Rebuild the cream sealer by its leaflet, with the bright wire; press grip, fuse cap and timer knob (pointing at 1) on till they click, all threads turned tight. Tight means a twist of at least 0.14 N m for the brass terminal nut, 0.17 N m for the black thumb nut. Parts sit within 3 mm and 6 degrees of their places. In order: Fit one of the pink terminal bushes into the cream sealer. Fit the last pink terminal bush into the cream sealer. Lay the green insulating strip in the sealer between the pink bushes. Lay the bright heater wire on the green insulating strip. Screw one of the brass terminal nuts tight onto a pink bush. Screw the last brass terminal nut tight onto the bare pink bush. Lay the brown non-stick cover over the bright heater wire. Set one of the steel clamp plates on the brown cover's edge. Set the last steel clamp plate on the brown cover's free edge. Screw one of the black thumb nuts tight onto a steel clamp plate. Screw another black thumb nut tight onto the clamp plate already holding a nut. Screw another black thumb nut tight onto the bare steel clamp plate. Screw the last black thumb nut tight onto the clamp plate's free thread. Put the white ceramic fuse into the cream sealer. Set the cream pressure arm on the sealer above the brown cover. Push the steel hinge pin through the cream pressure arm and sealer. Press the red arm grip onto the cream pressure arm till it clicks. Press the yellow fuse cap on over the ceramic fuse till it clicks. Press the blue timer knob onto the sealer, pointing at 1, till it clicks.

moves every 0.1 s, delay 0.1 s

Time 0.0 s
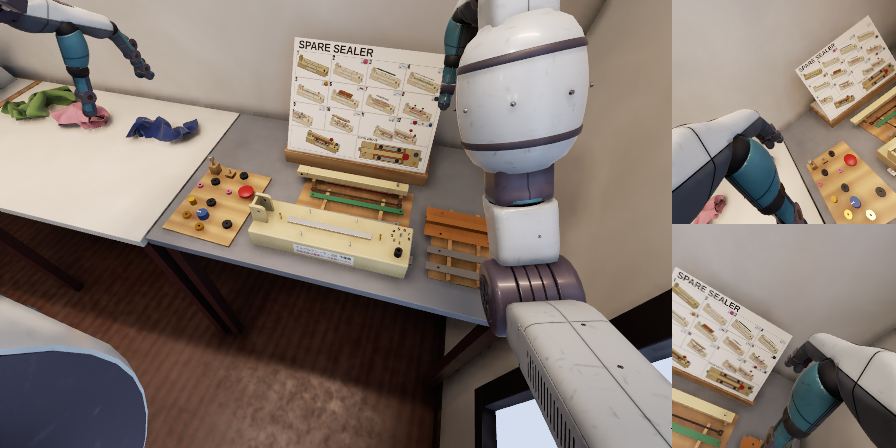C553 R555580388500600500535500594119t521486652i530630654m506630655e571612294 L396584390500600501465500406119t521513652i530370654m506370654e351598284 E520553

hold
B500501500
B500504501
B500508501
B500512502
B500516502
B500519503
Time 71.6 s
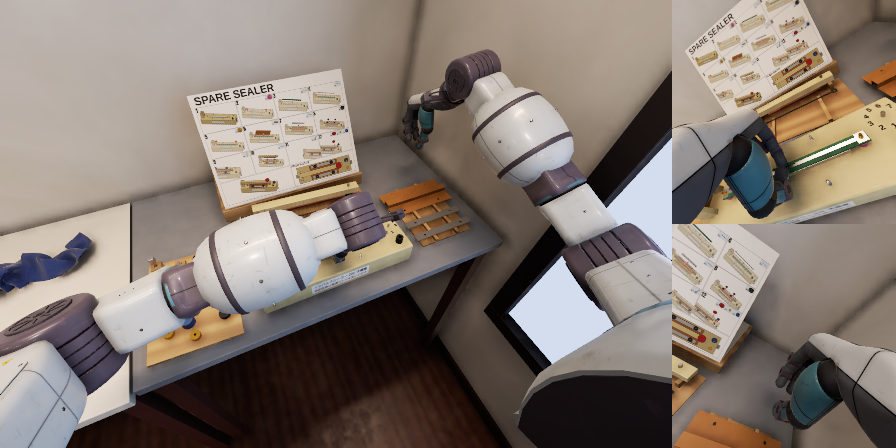C549 R558630437500600500469500595021t521537654i533579654m509579655e616612316 L498656359499600498553499415000t524454633i528432635m509445584e410611285 E476548

Lt500502500i499494500m500500503
Li500499500m500501504
L500497500i500502500
L500490500
L497483498e494491504
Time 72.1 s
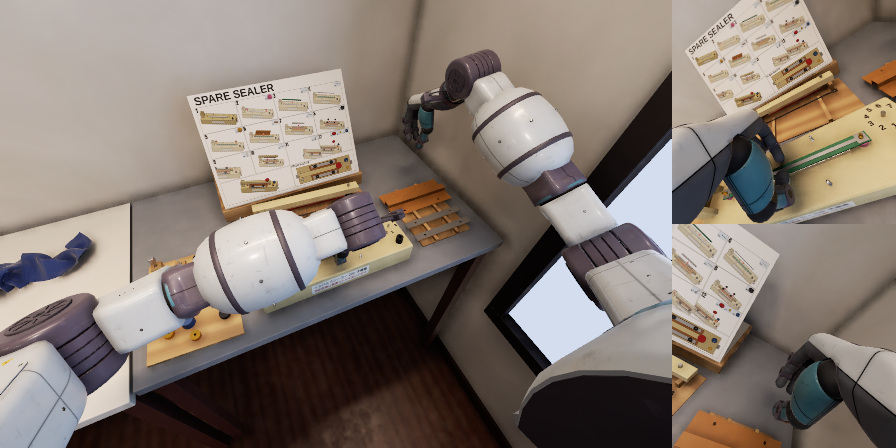C549 R558630437500600500469500595021t521537654i533579654m509579655e616612316 L498656359499600498553499415004t524459633i526423635m509446592e410611285 E476548

L491477495500501500500
L481478489500503500500
L469482482500506500500
L460488476500508500500e452490475
L454491473500510500500e446487468
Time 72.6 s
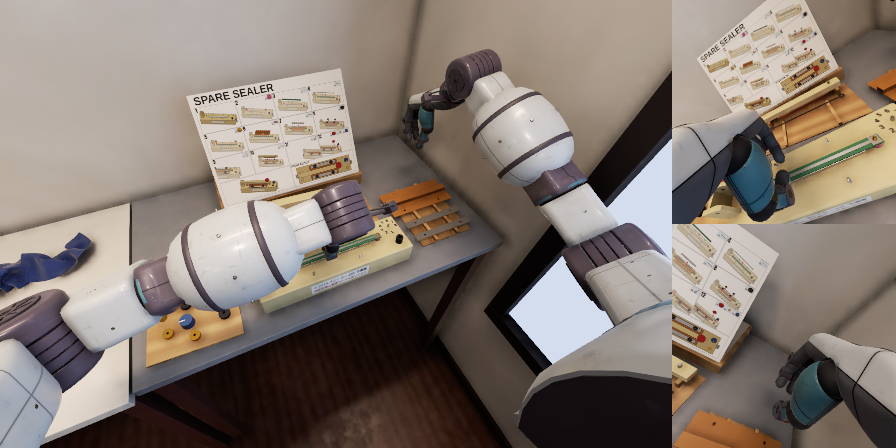C549 R558630437499600500469500595021t521537654i533579654m509579655e615612316 L491646354499600499550499413004t524459633i526424635m509446593e401607283 E476548

L452493472500511499500e443486462
L451494471499512499500e443485456
L451494471499513499500e445483451
L451493472500514500500e447480447
L452494472500514499500e450478443
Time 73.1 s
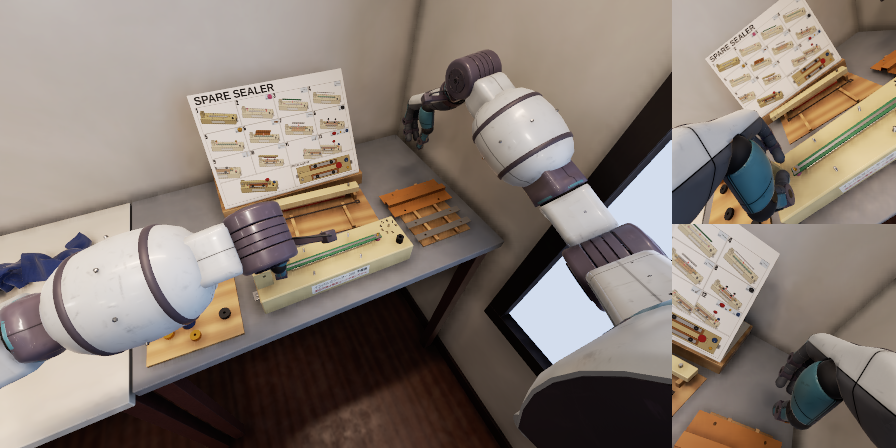C549 R558630437499600500469500595021t521537654i533579654m509579655e616612316 L468642341499600500532500405004t524459633i526424635m509446593e373600264 E476548

L452495471499514499500e453476440
L451493472499514499500e457472437
L451493472500513499500e461470435
L451494472500512499500e466469433
L452495471500512499500e471469432
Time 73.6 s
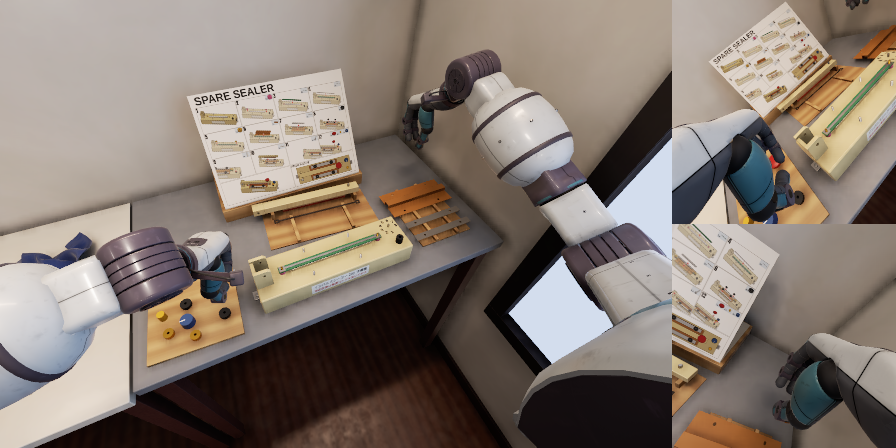C549 R558630437499600500469500595021t521537654i533579654m509579655e616612316 L443639327499600500508500400004t524459633i526424635m509446593e350587234 E476548

L455503474500511499500e479473436
L461518477500510499500
L473532484499507499500
L486540492499504499500
L496539499
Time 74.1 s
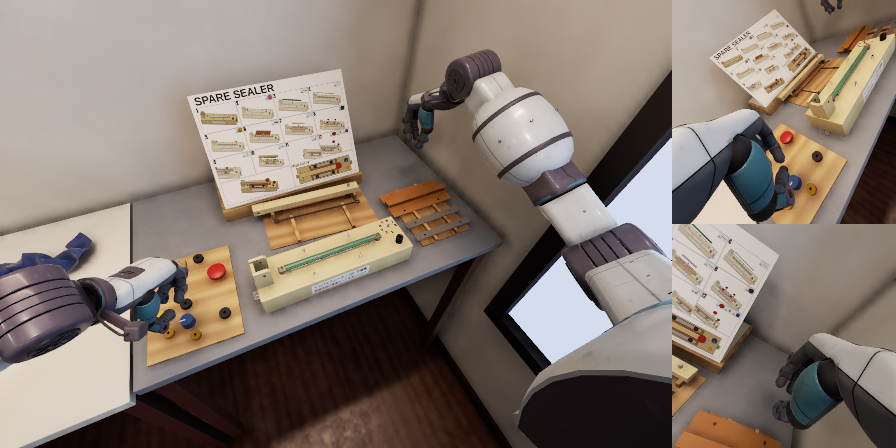C549 R558630437499600500469499595021t521537654i533579654m509579655e616612316 L423645315500600500489500401004t524459633i526424635m509446593e341577205 E476548

L500534501
L500526501e503509502
L500520499
L500512500
hold
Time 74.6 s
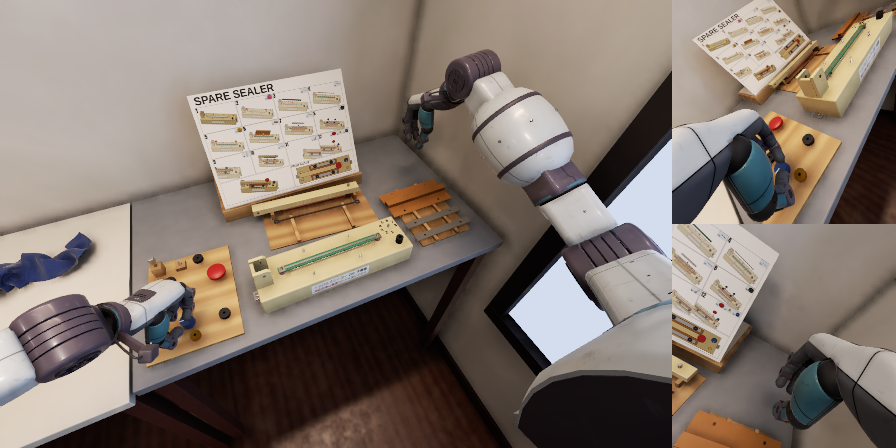C549 R558630437500600500469500595021t521537654i533579654m509579655e616612316 L422660315500600500488500401004t524459633i526424635m509446593e342582204 E476548

L500501500
hold
hold
L502501500t500502500i500498500
L503503500t500506500i499495500
L504504500t500509501i499492500
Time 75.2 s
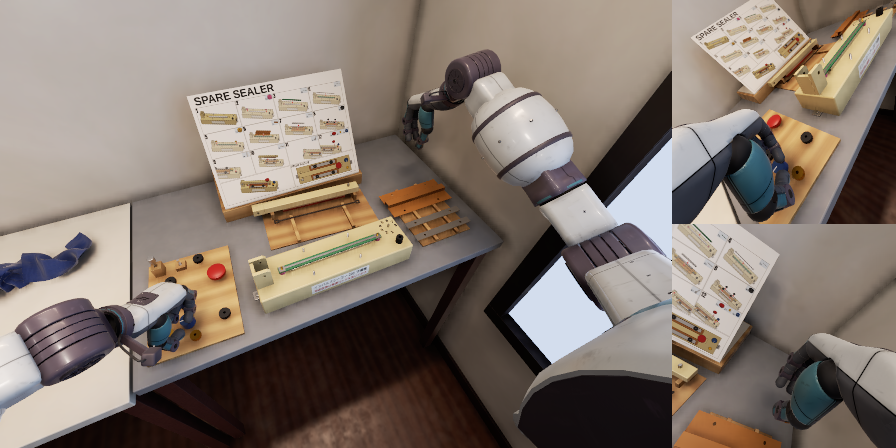C549 R558630437500600500469500595021t521537654i533579654m509579655e616612316 L422662314500600500488500401004t524459633i526424635m509446593e342583204 E476548

L503504500t500507500
L504503500501501500500
L504504499
L504509499
L503515499
